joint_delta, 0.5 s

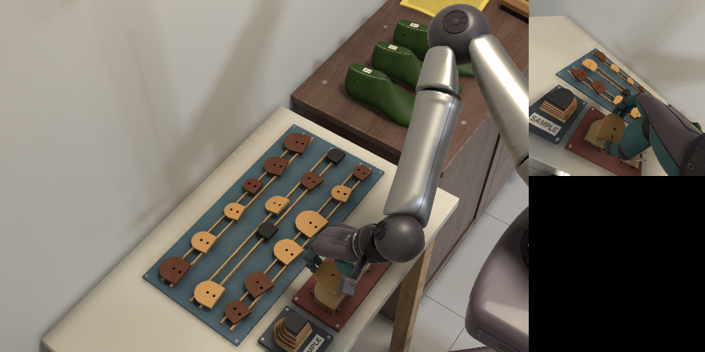R joints 28 78 66 135 46 -80 -62, 393 159 84, 1 0 -100, 100 -1 1, 51, tips 15 14 124, 24 79 125, 6 79 125, -10 42 56, -22 42 51. Torso joints 756. Base. Camera 29 710 1211, 42 -46 -78, -79 -61 -6

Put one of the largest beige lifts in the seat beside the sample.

R489521466491464503515486t502518497i499491499m500491498r500500500l500500500
